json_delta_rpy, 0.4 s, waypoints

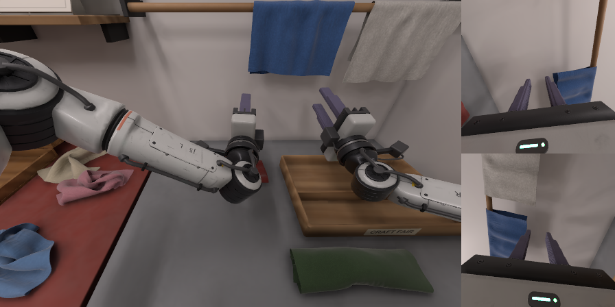R 649 -251 229, 97 5 24, 24 1 -97, 41. L 639 -41 216, 98 -10 14, -14 0 99, 39. Base. Camera 157 0 413, 80 0 -60, 0 -100 0

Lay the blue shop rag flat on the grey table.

{"right": {"position": {"x": 26.5, "y": -3.2, "z": 50.2}, "rotation": {"roll": 0.0, "pitch": -20.6, "yaw": -0.3}}, "left": {"position": {"x": 34.2, "y": -22.7, "z": 71.5}, "rotation": {"roll": 0.4, "pitch": -26.5, "yaw": -0.4}}, "base": {"forward": 0.1, "left": 0.0, "turn_left": 0.0}}
